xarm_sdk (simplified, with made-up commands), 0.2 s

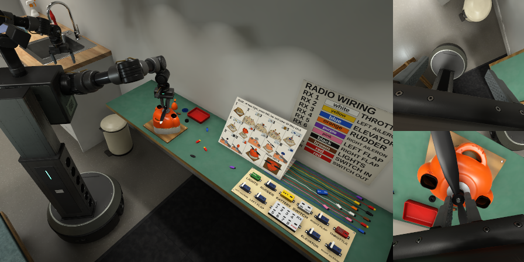R 97 -699 165, 0 0 -100, 21 98 0, 23. L 484 -41 289, 0 0 -100, 0 -100 0, 110. Base. Camera -1130 -758 1113, 72 -8 -69, -10 -99 0
right.set_servo_cartesian([96.6, -698.6, 165.2, 179.9, 0.1, 167.9])
right.set_gripper_position(179)
left.set_servo_cartesian([483.8, -41.1, 288.8, -179.9, 0.0, 0.0])
left.set_gripper_position(850)
base.move(0.0, 0.0, 0.0)

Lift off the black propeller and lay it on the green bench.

right.set_servo_cartesian([95.8, -697.8, 175.9, 179.9, 0.1, 167.8])
right.set_gripper_position(158)
left.set_servo_cartesian([483.9, -40.9, 288.8, -180.0, 0.0, 0.0])
base.move(-0.1, 0.1, 0.0)
